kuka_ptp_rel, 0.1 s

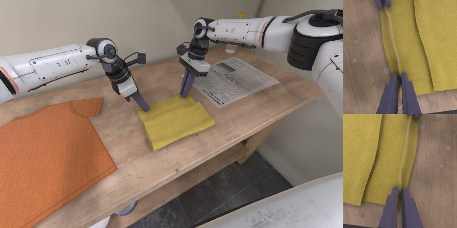R joints 98 29 -115 53 -57 76 -84, 600 -231 177, -4 24 -97, 98 19 1, 8. L joints 93 5 -102 58 -70 66 -37, 570 -52 177, 3 -33 -95, -100 -9 0, 8. Torso joints 346. Base. Head -18 48. Camera 144 -24 593, 64 -21 -74, -31 -95 0

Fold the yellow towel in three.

R: PTP_REL {A1 0.19, A2 0.11, A3 -0.15, A4 0.50, A5 -0.20, A6 -0.11, A7 0.37}
R: GRIP(7.1)
L: PTP_REL {A1 0.07, A2 0.30, A3 -0.06, A4 0.68, A5 -0.18, A6 -0.32, A7 0.36}
L: GRIP(6.5)
